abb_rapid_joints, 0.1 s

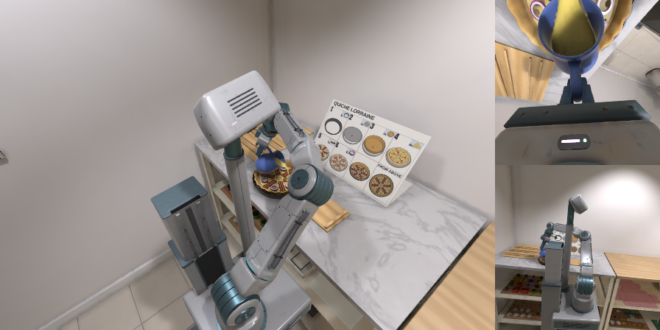R joints -84 49 79 76 -29 78 125, -331 417 151, -35 -20 -92, 49 -87 0, 13. Torso joints 377. Base. Camera 358 -87 820, -64 40 -65, 60 79 -10
MoveAbsJ [-83.7,48.7,79.3,75.9,-28.6,77.5,125.1], vmax, fine, tool0;
g_MoveTo 12.6;
Set_torso [376.6];
Set_base [0.0,0.0,0.0];

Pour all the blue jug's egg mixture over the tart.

MoveAbsJ [-83.1,48.8,79.6,76.1,-28.1,77.3,124.8], vmax, fine, tool0;
g_MoveTo 0.3;
